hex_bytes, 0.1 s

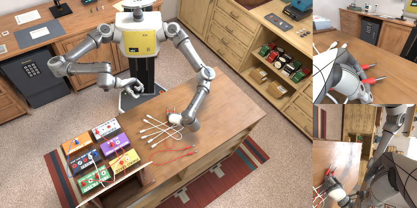R -74 1047 765, 70 56 -44, 53 0 85, 12, tips 16 31 123, 18 71 124, 6 47 80, -11 44 71. L 143 1290 778, 6 75 66, 100 0 -9, 0, tips 18 -39 122, 19 -63 124, 7 -47 76, -11 -44 69. Base. Camera 1288, 1 83 55, 100 -2 0

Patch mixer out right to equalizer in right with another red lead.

800800800800800800E2F800800800800800800800800800800800800877804785800800800FFF8008008008008008008007FF7F28007FF7F4800800800
